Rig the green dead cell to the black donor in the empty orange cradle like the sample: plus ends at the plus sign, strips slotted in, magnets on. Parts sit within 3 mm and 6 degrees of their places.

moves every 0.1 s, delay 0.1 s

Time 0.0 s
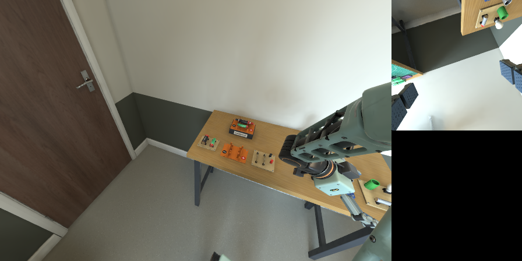C542 R623611301585549480529489595138e549507264

hold
B500502500
B500508500
B499517500
B499524500
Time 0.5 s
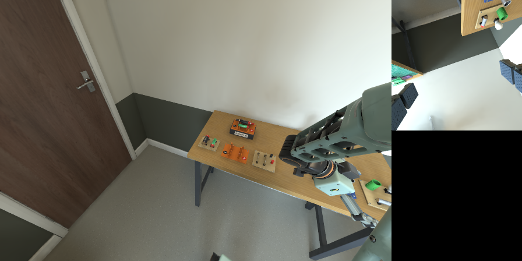C542 R622611301585549480529489595138e550507263

B499528500
B499530500
B499530500
B499527500
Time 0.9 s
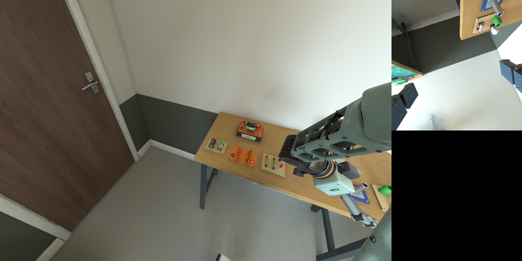C542 R623611301585549480529489595138e551507263

B499521500
B500514500
B500506500
hold
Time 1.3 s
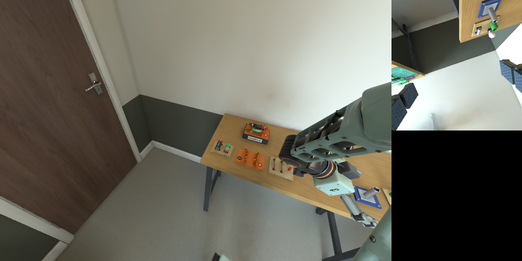C542 R623611301585549480529489595138e550507263

hold
hold
hold
R494501506502502501460
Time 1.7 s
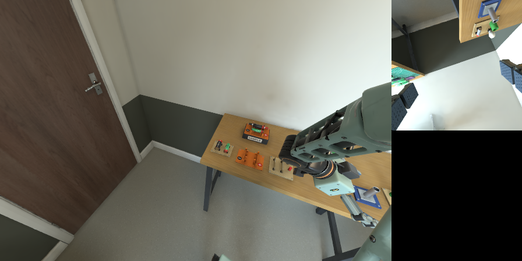C542 R623611301585549480529489595138e549507264

R488503513505505503460
R482505521508508504460
R478506526510510505460
R474506530512511506460
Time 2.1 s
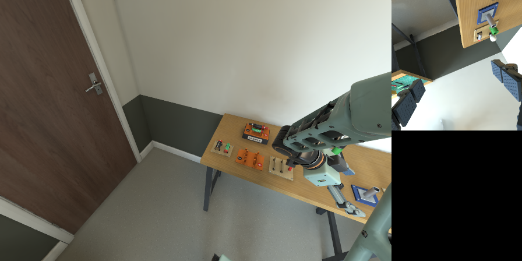C542 R616612308580555477538483591111e549507266

R472506531512511506460
R471506532513511507460
R472506532513512507462
R472505532513512507500
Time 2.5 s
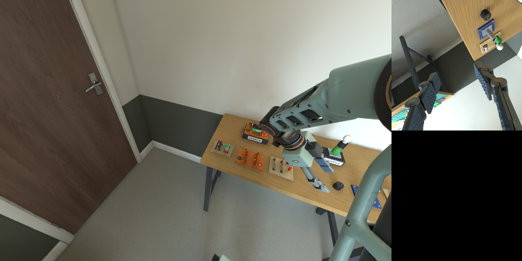C542 R604615321570567475555471578057e548510272

R471505532513511507500
R471504532513511506500
R473504531512512506500
R473504532512512507500
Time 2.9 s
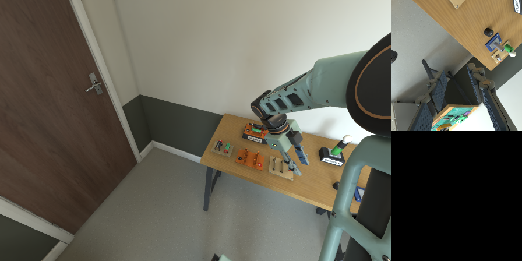C542 R591617335559578477571464560041e548513278

R472504532513511507500
R471505532513511506500
R472506532513511506500
R473507532513512507500
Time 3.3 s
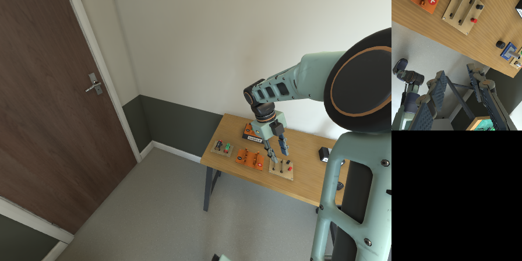C542 R579619349547587483584462540041e547516283

R472508532513512507500
R471509532513511506500
R471511533513511506500
R473513532513512507500
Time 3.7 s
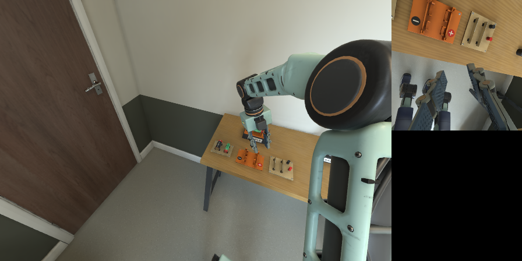C542 R566623363536593493592465517041e546519288

R472515532513512507500
R472516532513511506500
R472517532513511506500
R472520532513511507500
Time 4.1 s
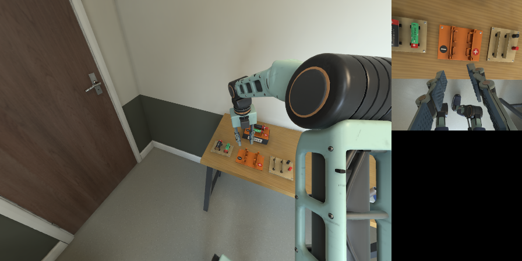C542 R554629377527596505596474493041e544524294

R472523532513511507500
R472524533514512507500
R473525532514512506500
R474523530512510506500
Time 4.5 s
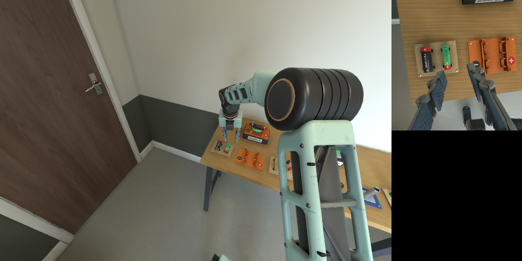C542 R541639391519596520595487472041e540530300

R477522527511509506500
R483517521509507504500
R488512514506505503500
R494505507503502501500
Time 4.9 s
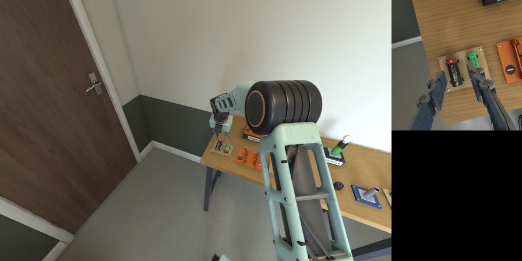C542 R532648402515594531591499459041e534537305

hold
R500500500501500500500
R501500499
hold
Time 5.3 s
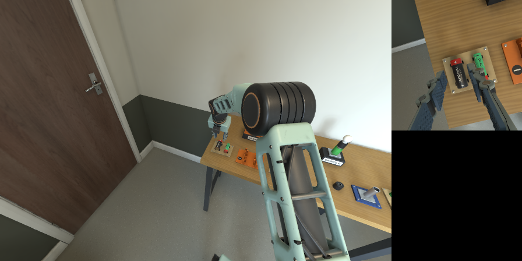C542 R531649403515593533591500458041e533538306

R501501500
R501510500500499500500
R500520500
R500528500500498499500
